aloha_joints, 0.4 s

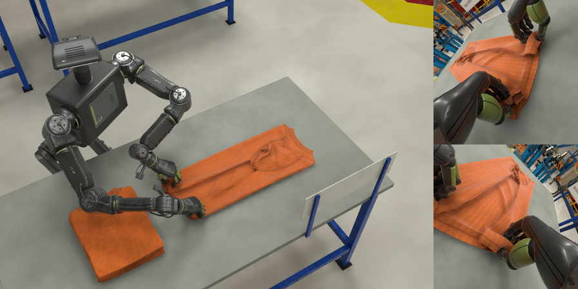R joints 57 26 -43 65 77 -72 -44, 603 -145 18, 2 4 -100, 42 90 5, 13, tips 16 38 121, 21 64 124, 4 68 124, -13 66 122, -28 68 110. L joints 83 -1 -101 95 -131 101 -57, 441 -64 17, 3 2 -100, -91 -42 -3, 14, tips 16 -36 122, 21 -64 124, 4 -67 124, -12 -65 122, -27 -67 109. Torso joints 353. Base. Camera 1232 -1000 1721, -33 55 -77, 87 50 -1
[1.441, -0.024, -1.769, 1.664, -2.288, 1.768, -1.003, 0.15, 0.016, -0.036, 0.122, 0.021, -0.064, 0.124, 0.004, -0.067, 0.124, -0.012, -0.065, 0.122, -0.027, -0.067, 0.109, 0.991, 0.458, -0.749, 1.137, 1.337, -1.257, -0.776, 0.14, 0.016, 0.038, 0.121, 0.021, 0.064, 0.124, 0.004, 0.068, 0.124, -0.013, 0.066, 0.122, -0.028, 0.068, 0.110, 0.353, 0.000, 0.000, 0.000]

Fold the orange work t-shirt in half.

[1.442, -0.018, -1.769, 1.660, -2.288, 1.761, -1.010, 0.16, 0.016, -0.035, 0.123, 0.021, -0.063, 0.124, 0.004, -0.064, 0.125, -0.012, -0.061, 0.122, -0.027, -0.063, 0.109, 0.997, 0.448, -0.752, 1.123, 1.332, -1.256, -0.778, 0.00, 0.016, 0.043, 0.120, 0.021, 0.059, 0.123, 0.004, 0.062, 0.124, -0.013, 0.062, 0.122, -0.028, 0.064, 0.110, 0.353, 0.000, 0.000, 0.000]
